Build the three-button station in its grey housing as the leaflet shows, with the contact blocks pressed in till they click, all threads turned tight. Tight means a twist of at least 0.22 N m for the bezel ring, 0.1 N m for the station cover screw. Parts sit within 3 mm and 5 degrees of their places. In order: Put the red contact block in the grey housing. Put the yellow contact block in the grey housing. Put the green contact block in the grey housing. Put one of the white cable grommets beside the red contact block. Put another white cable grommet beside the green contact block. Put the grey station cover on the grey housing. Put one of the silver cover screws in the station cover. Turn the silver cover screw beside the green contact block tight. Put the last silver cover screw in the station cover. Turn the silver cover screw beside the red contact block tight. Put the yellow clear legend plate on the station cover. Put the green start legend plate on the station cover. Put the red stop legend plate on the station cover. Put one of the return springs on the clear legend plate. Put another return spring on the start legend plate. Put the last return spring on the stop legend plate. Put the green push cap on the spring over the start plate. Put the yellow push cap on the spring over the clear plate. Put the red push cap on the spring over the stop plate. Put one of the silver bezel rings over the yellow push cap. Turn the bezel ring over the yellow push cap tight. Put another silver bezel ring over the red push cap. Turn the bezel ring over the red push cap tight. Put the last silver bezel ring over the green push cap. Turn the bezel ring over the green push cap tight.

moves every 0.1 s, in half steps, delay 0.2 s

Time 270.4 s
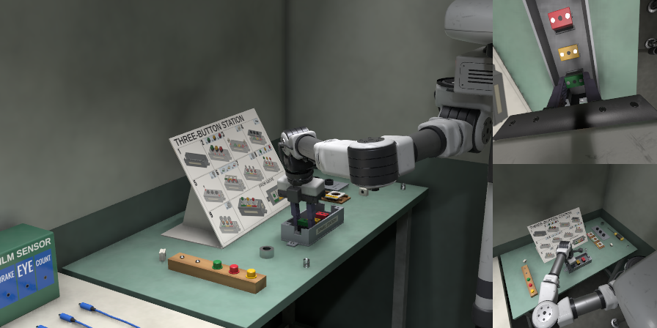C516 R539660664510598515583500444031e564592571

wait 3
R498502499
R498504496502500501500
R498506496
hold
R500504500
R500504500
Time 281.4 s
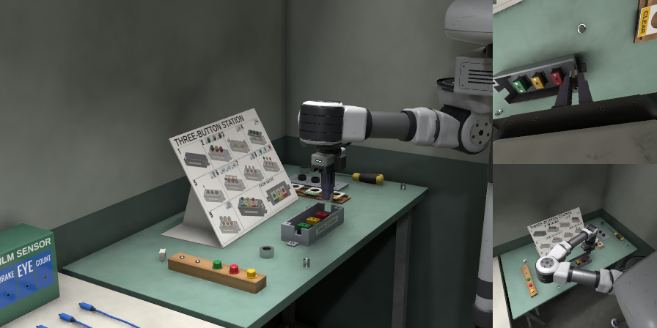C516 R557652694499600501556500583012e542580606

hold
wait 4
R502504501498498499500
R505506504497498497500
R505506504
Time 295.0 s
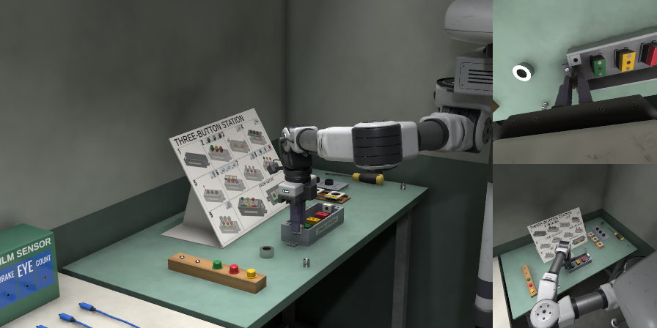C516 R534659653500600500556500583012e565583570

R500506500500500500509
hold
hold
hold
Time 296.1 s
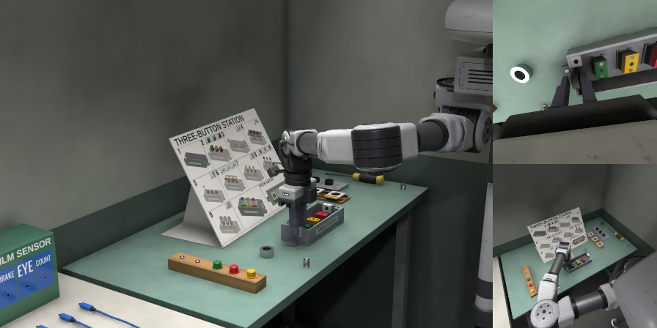C516 R534658653500600500556500583021e565582570

R513468568500474500500
R518488602498462499500
R525498626498454499500
R527500635499450502500
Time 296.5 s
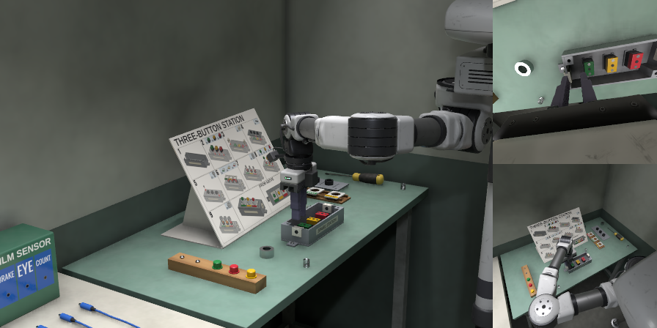C516 R536651662500600500545500589035e557578579

R530500641500448503500e431506625
R529500642502446501500
R527502641500446500500
R527500641500446500500
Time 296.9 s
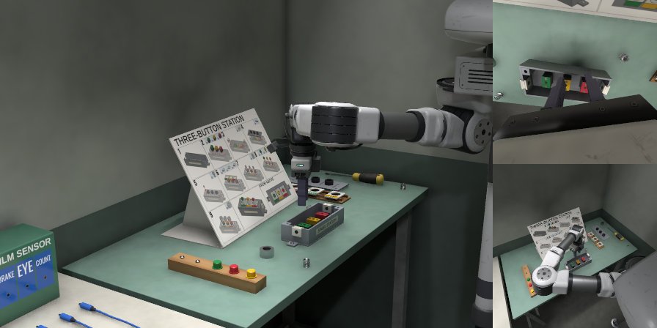C516 R541651690500600500511500599037e543579605

R529500640502446501500
R527500641502446501500
R527500641502448501500
R527500641502448501500
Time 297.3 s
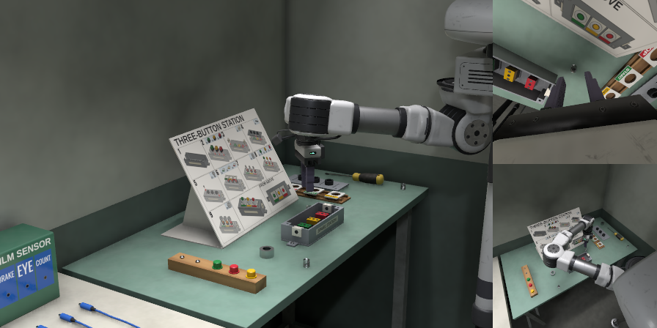C516 R547651719500600500473500596037e538579634

R527500641500448503500
R527500641500446503500
R526502637502448501500
R525504626502452501500
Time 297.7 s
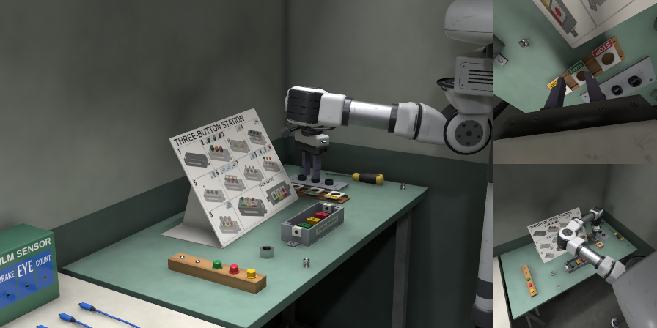C516 R553650752500600499437500577037e542580663

R518518596502464501500
R511530564502476501500
R503534531502486501500
R499528510
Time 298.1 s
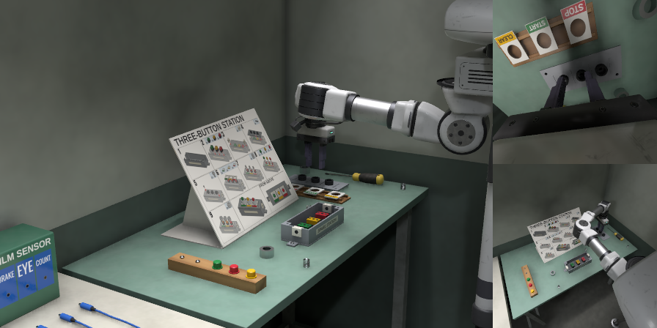C516 R558653771500600500419500559037e551584683

R499514502
hold
hold
R498500499
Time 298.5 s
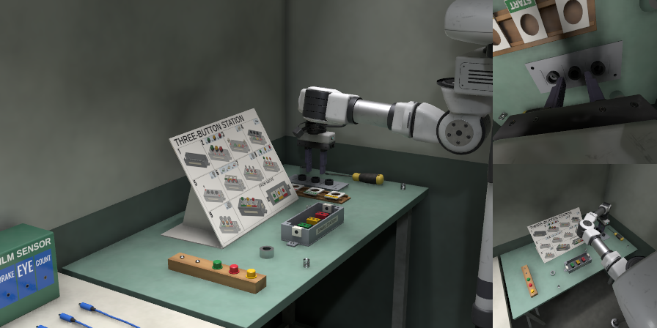C516 R558657774500600500417500556037e552586685

hold
hold
hold
R500510500
R498522499
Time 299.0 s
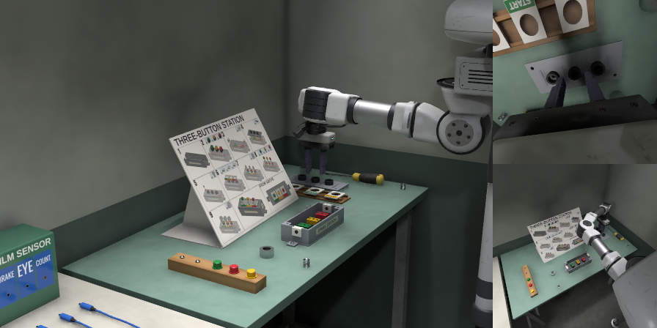C516 R558657774500600500417500556037e552586684

R498528499
R498528499
R500520500
R500512500
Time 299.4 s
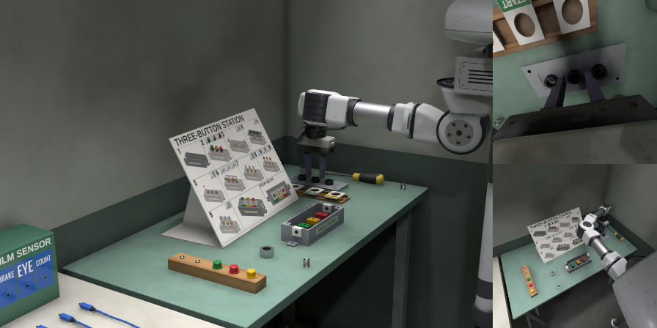C516 R557662773500600500417500556037e552588685

hold
R500502500
R500500500498500499471
hold
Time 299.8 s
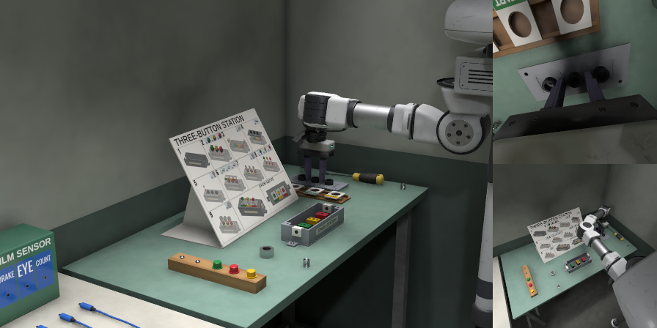C516 R557664773500600500417500556037e552589685

R502500501
hold
hold
hold
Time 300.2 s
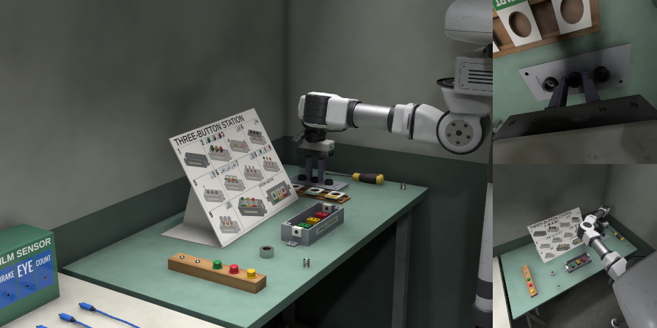C516 R557664773500600499417500556026e552589685

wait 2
R500486500
R500468494500502500500
R497432482502510501500
R495404459500520500500e476452454
R489404423500534500500e461454420
